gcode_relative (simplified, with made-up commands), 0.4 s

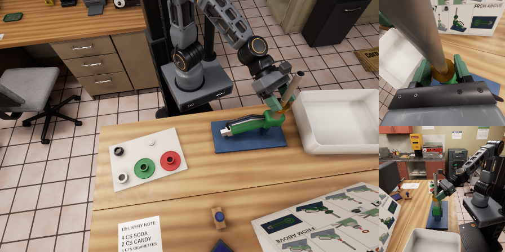R 495 147 211, 86 18 -47, 21 -98 1, 50. Base. Camera 730 -246 741, -46 15 -87, 39 92 -5

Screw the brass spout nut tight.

G91 G1 X1.1 Y-2.3 Z-1.3 A0.4 B0.8 C-38.2 S44.0
